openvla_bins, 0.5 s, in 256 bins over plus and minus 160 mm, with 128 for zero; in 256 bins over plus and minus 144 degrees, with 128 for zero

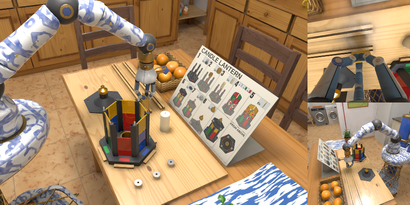R -34 -27 1159, -3 79 62, -19 60 -78, 0, tips 0 -7 145, 6 1 145, -8 6 145. Base. Camera 763, 3 -79 -61

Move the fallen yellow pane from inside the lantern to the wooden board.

127 133 132 128 128 128 30 128 129 127 127 128 127 129 127 127 128 128 128
